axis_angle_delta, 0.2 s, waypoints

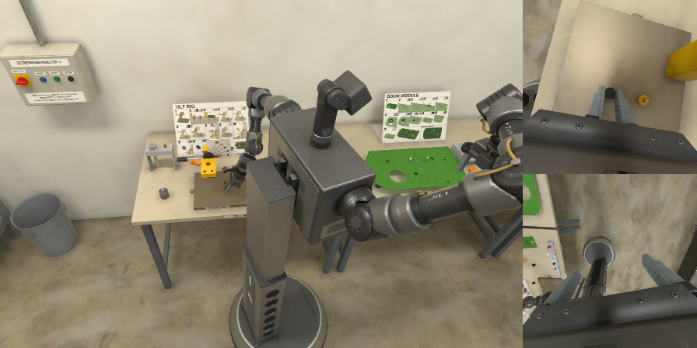R 410 -285 652, 0 0 -100, 0 -100 0, 110. L -116 482 45, -48 14 -87, 28 96 0, 18. Base. Camera -437 -650 1341, 29 64 -71, 92 -39 3

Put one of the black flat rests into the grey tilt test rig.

right position: 0.0 0.0 0.0
left position: 0.0 0.0 -0.5; gripper: 1.0
base: 0.0 0.0 0.0
